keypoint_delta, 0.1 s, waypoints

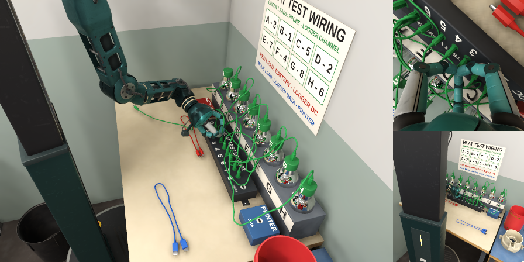R 101 723 813, 71 68 -17, -10 34 94, 0, tips 0 -10 138, 5 3 135, -9 5 138. Base. Camera 797, 1 65 76, 100 -1 0

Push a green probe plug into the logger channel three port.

R500514500502494484498506516t500522480i478487476m527485470 B500500500
